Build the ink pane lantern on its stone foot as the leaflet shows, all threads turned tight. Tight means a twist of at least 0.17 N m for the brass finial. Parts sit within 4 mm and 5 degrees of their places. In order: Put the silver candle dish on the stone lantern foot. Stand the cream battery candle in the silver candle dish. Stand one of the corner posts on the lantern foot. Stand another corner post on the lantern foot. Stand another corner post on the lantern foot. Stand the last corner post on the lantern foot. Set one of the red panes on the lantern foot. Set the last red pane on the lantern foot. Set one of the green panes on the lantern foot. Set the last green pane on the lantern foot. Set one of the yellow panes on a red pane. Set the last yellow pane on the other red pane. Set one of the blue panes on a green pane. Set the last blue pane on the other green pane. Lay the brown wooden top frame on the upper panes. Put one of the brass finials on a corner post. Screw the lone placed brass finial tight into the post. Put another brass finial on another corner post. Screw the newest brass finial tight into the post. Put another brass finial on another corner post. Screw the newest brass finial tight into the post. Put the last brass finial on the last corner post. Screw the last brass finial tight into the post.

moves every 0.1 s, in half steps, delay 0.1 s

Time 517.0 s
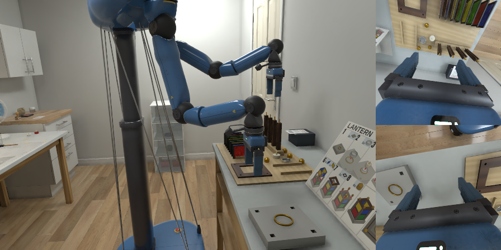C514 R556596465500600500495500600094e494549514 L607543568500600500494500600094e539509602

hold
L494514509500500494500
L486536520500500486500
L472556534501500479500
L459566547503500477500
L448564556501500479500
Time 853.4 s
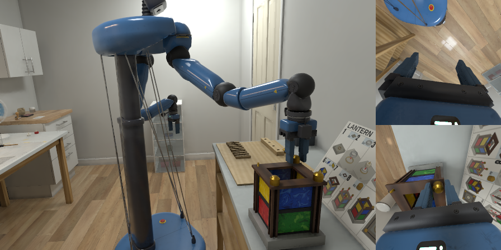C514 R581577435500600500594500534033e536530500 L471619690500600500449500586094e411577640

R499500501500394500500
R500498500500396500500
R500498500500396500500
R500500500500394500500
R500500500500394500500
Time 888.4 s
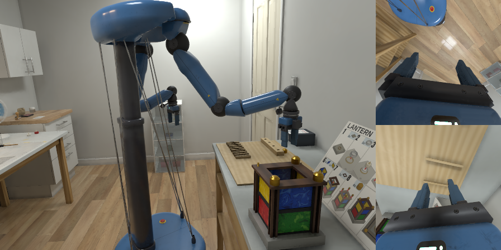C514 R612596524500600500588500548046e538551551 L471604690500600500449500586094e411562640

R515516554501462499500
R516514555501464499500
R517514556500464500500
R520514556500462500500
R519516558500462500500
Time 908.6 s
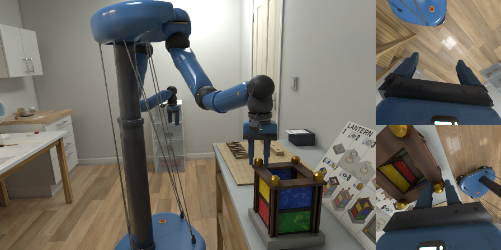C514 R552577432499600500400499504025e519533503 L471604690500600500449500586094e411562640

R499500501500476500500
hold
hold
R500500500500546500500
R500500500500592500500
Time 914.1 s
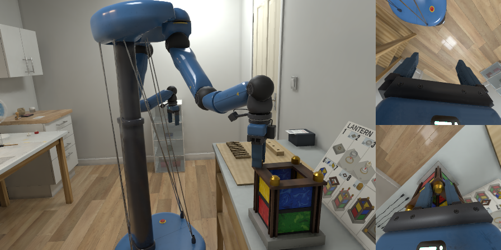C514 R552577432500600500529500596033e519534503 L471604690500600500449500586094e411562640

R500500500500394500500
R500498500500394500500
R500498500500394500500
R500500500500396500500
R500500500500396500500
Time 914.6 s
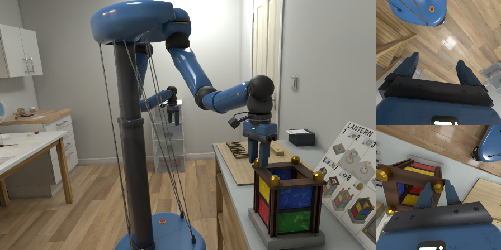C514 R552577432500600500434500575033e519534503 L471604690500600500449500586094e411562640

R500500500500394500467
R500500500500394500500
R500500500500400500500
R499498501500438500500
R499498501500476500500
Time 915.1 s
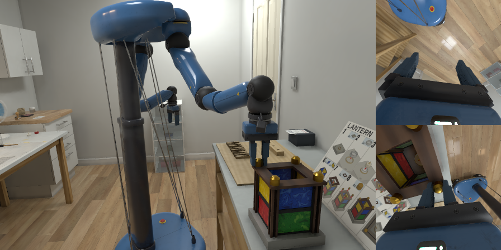C514 R552577432500600500400500490024e519534503 L471604690500600500449500586094e411562640

hold
hold
R500498500
hold
R500498500500524500500
R500498500500568500500
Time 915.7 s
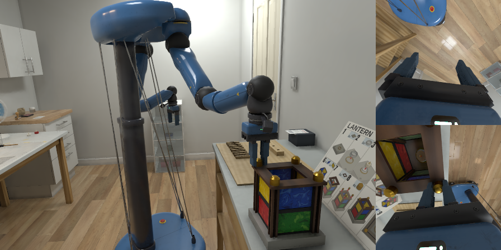C514 R552577432500600500401500488024e519534503 L471603690500600500449500586094e411562640

R500500500500598500500
R500498500500606500500
R499498501500608500500
R499498501500608500500
R500500500500606500500
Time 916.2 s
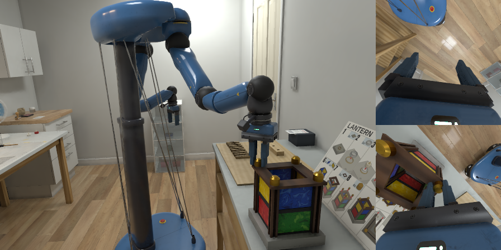C514 R552577432500600500431500573024e519534503 L471603690500600500449500586094e411562640

R500500500500606500500
R499498501500608500500
R499498501500608500500
R500498503501608501500
R500498503500608500500
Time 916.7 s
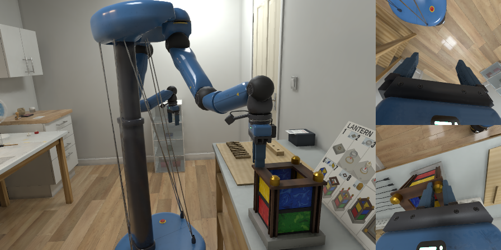C514 R552577432500600500526500596024e519534503 L471603690500600500449500586094e411562640

R499498501500606500500
R500500500500606500500
R500500500500608500500
R500498500500608500500
R500498500500608500500
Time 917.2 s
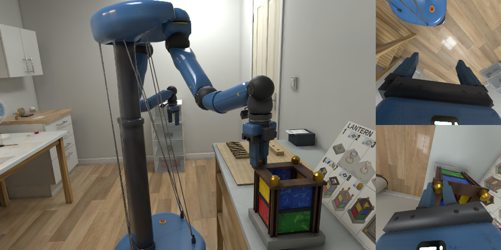C514 R552577432500600500596500527024e519534503 L471604690500600500449500586094e411562640

R500498500500606500500
R500500503500608500500
R500500503500608500500
R499500501500606500500
R500498500500606500500
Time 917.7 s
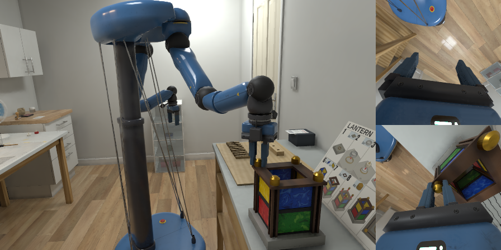C514 R552577432500600500573500432024e519534503 L471603690500600500449500586094e411562640

R500498500500608500500
R501498501500608500500
R501500501500608500500
R500500500500606500500
R499500501500606500500
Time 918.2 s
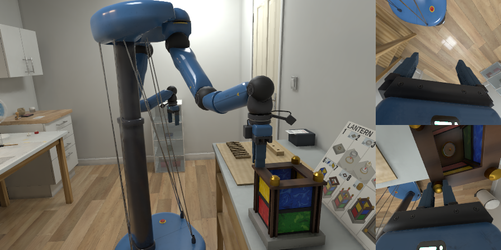C514 R552577432500600500479500402024e519534503 L471603690500600500449500586094e411562640

R500498500500608500500
R500498500500582500510
R499498501500534500509
R499498501500502500500
R499498501500492500500
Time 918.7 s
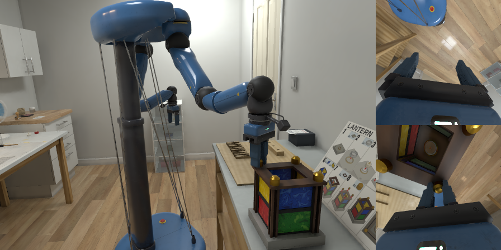C514 R552577432500600500423500436024e519534503 L471603690500600500449500586094e411562640

R500498500500466500500
R500500500500428500500
R500500500501404499500
R500500500503396500500
R500500500500394500500
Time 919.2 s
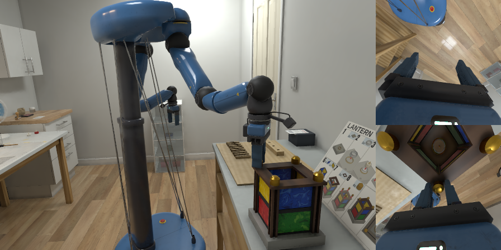C514 R552577432500600500471500404033e519533503 L471604690500600500449500586094e411562640

R501500501500394500500
R499500501500394500500
R500498500500394500500
R500500500500394500500
R500498500501396499500
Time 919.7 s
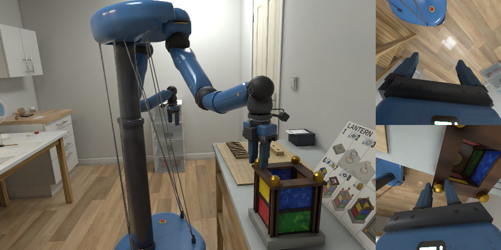C514 R552577432500600500567500425033e519534503 L471604690500600500449500586094e411562640

R500500500501396499500
R500500500500394500500
R499500501500394500500
R499498501500394500500
R500498500500394500500
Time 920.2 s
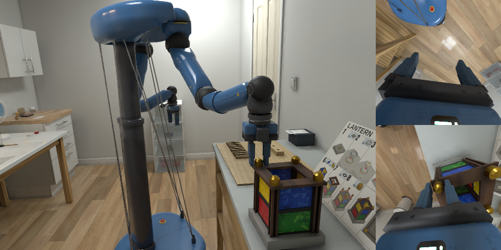C514 R552577432500600500599500517033e519534503 L471604690500600500449500586094e411562640

R500500500500394500500
R500500500500394500500
R500500500500396500500
R500498500500396500500
R500498500500394500500
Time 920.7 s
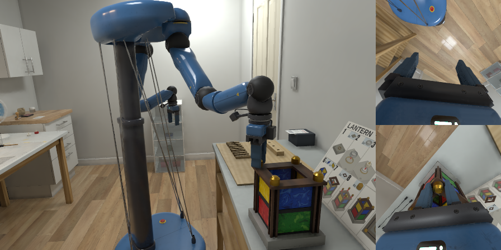C514 R552577432500600500538500592033e519534503 L471604690500600500449500586094e411562640

R500500500500394500500
R500500500500394500500
R500500500500394500500
R500500500500396500500
R500500500500394500500
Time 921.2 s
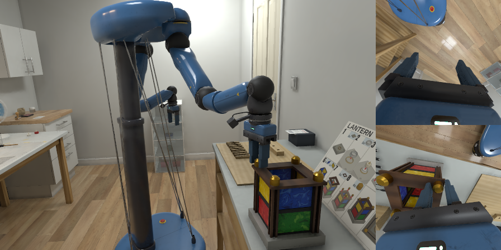C514 R552577432500600500442500581033e519534503 L471604690500600500449500586094e411562640

R500498500500394500500
R500498500500394500467
R500500500500396500500
R499500501500418500500
R499500501500458500500
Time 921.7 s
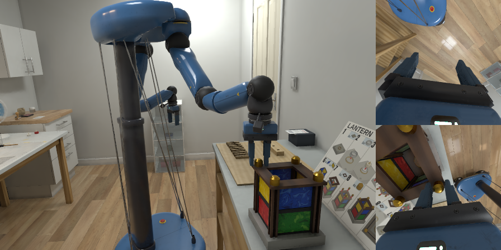C514 R552577432500600500400500496033e519534504 L471604690500600500449500586094e411562640

hold
R500498500500498500500
hold
hold
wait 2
R500500500500546500500
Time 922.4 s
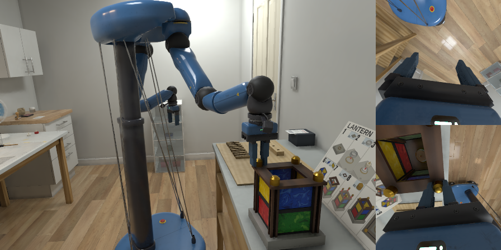C514 R552577432500600500401500485024e519534504 L471603690500600500449500586094e411562640

R500500500500592500500
R500500500500606500500
R500500500500606500500
R500500500500606500500
R500500500500608500500
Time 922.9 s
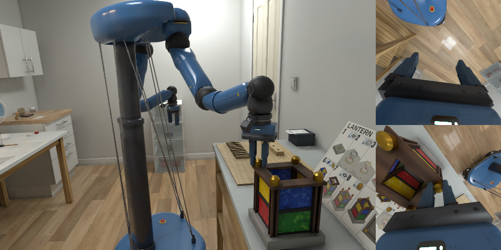C514 R552577432500600500424500565024e519534503 L471604690500600500449500586094e411562640

R499500501500608500500
R499500501500608500500
R499500501500608500500
R499498501500606500500
R499498501500606500500
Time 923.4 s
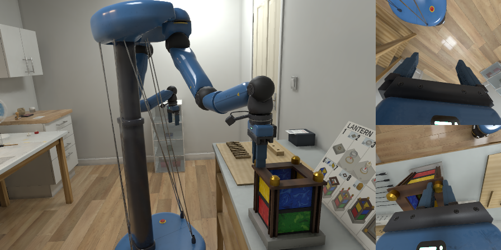C514 R552577432500600500516500599024e519534503 L471603690500600500449500586094e411562640

R499500501500608500500
R499500501500608500500
R497500503500608500500
R497500503500608500500
R500500503500608500500
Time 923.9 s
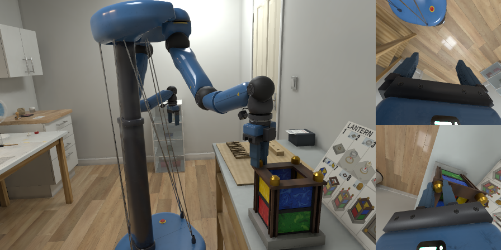C514 R552577432500600500593501537024e519534503 L471603690500600500449500586094e411562640

R500500503500608500500
R500500503500606500500
R500500503500606500500
R500500503500608500500
R501500501501608499500
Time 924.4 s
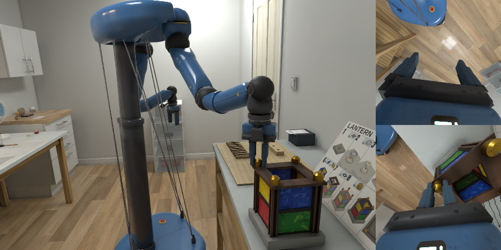C514 R551577432499600500580500440024e519534504 L471603690500600500449500586094e411562640

R501500501501606499500
R500500500500606500500
R500500500500608500500
R500500500500608500500
R500500500501608501500
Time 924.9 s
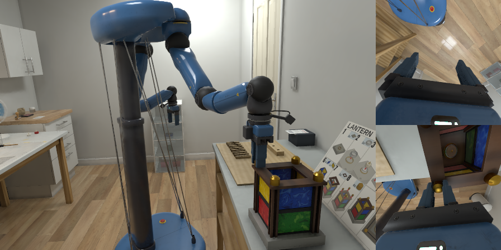C514 R552577432500600500489500401024e519534503 L471604690500600500449500586094e411562640

R500500500501608501500
R501500501500598500510
R500500500500558500509
R500498500500516500500
R500498500500494500500
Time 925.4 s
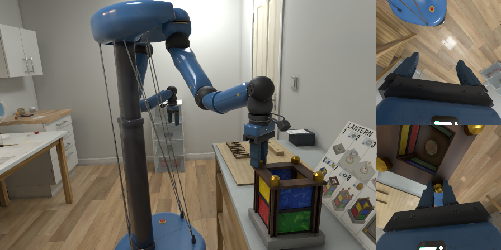C514 R552578432500600500423500436034e519533503 L471604690500600500449500586094e411562640

R500500500500482500500
R500500500500448500500
R500500500500414500500
R499500501500398500500
R499500501501394499500
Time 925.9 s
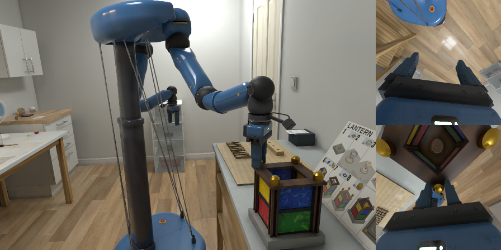C514 R552577432499600500462500408033e519534503 L471604690500600500449500586094e411562640

R500498500501394499500
R500498500500394500500
R500500500500394500500
R500500500500394500500
R500498500501394499500
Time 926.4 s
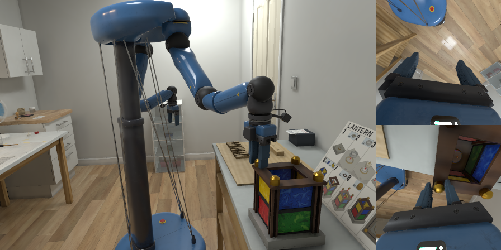C514 R552578432499600500558500419033e519534503 L471604690500600500449500586094e411562640

R500500500501394499500
R500500500500396500500
R500500500500396500500
R500498500500394500500
R500498500500394500500
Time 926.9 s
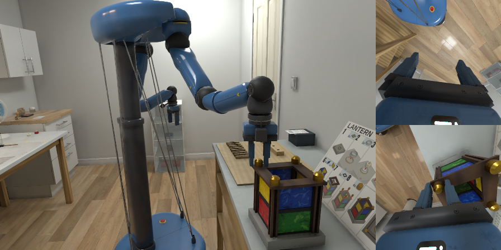C514 R552577432500600500600500506033e519534503 L471604690500600500449500586094e411562640

R499500501500394500500
R500500500500394500500
R500500500500394500500
R500498500500396500500
R500500500500396500500
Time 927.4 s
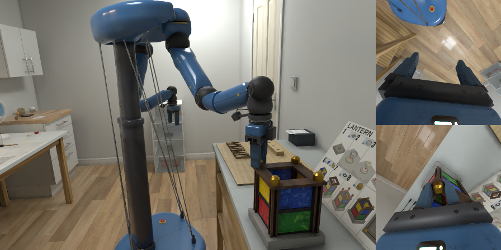C514 R552577432500600500547500588033e519534503 L471604690500600500449500586094e411562640

R500500500500394500500
R500498500501394501500
R500498500501394501500
R500500500501394499500
R499500501501394499500
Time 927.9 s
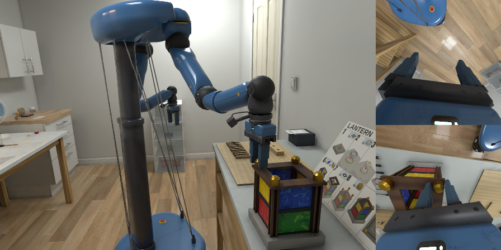C514 R552577432499600500450499587033e519533503 L471604690500600500449500586094e411562640

R499500501500394500500
R500500500500394500467
R500500500500394500500
R500498500500402500500
R500500500501438499500
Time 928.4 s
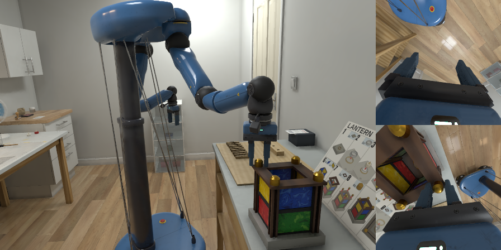C514 R552577432499600500400499504033e519534503 L471604690500600500449500586094e411562640

R500500500501476499500
hold
hold
R500500500500544500500
R500500500500588500500
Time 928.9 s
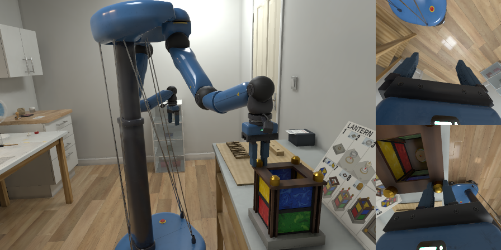C514 R552577432499600501401500490024e519533503 L471604690500600500449500586094e411562640

R500500500499602501500
R500500500499602501500
R500500500499602501500
R500500500500602500500
R499500501500602500500
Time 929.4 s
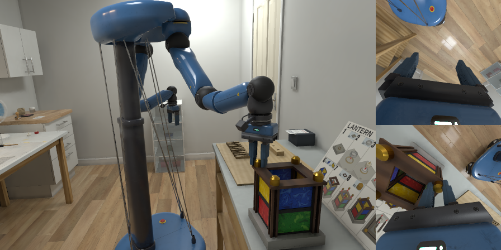C514 R552577432500600500435500576024e519533503 L471604690500600500449500586094e411562640

R499500501500602500500
R499500501500602500500
R499500501499602501500
R499500501500602500500
R499500501500604500500
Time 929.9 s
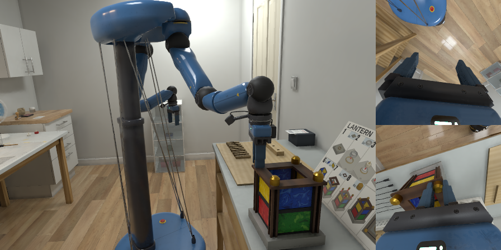C514 R552577432500600500527500596024e519534503 L471603690500600500449500586094e411562640

R500500500501602501500
R499500501501602501500
R500500503500602500500
R500500503500602500500
R501500501500602500500
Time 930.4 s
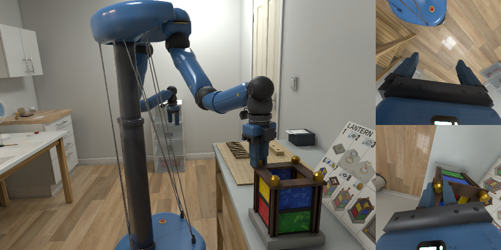C514 R552578432500600500595500531024e519534503 L471603690500600500449500586094e411562640

R500500500500602500500
R500500500501604501500
R501500501500604503500
R501500501499604501500
R501500501499604501500
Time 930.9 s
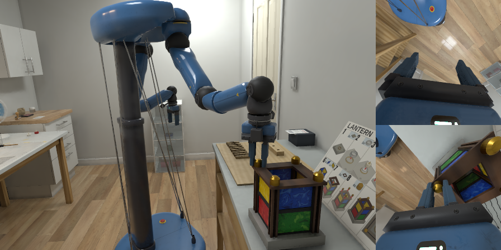C514 R551578432500600500579500438024e519534503 L471604690500600500449500586094e411562640

R500500500500602500500
R500500500500596500500
R500500500501562501500
hold
hold
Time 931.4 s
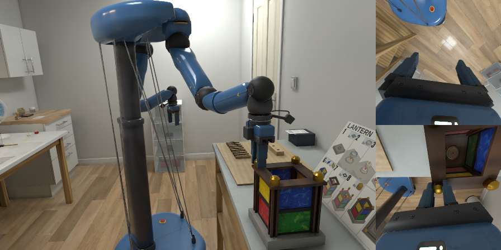C514 R552578432500600500516500401024e519534503 L471604690500600500449500586094e411562640

R499500501500502500500
hold
hold
R497500500500540500500
R497500500500580500500
R500500500500592500500
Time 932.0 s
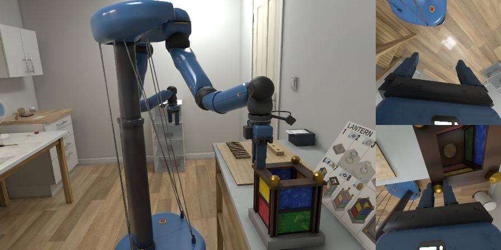C514 R551578432500600500486500401025e519534503 L471604690500600500449500586094e411562640

R501500501500586500500
R501500501500552500500
R500500500500520500500
hold
hold
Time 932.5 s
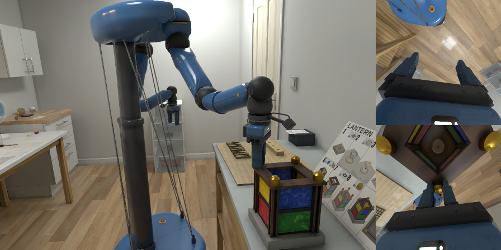C514 R552578432500600500448500415024e519534503 L471604690500600500449500586094e411562640

R500498500500500500514
hold
hold
hold
hold
hold
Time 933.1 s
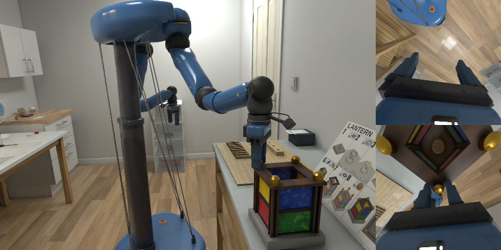C514 R552577432500600500448500415038e519534503 L471604690500600500449500586094e411562640

R500500500500458500500
R500500500500414500500
R499500501500400500500
R499500501500404500500
R500500500501440501500
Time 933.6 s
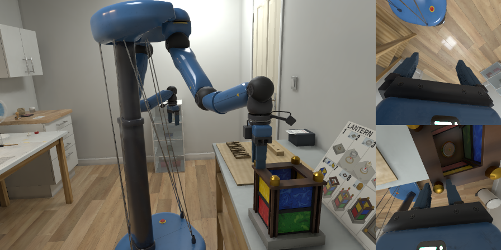C514 R551578432500600500515500401038e519534504 L471604690500600500449500586094e411562640

hold
R500498500500498500500
R499500501500500500462
hold
R500500500
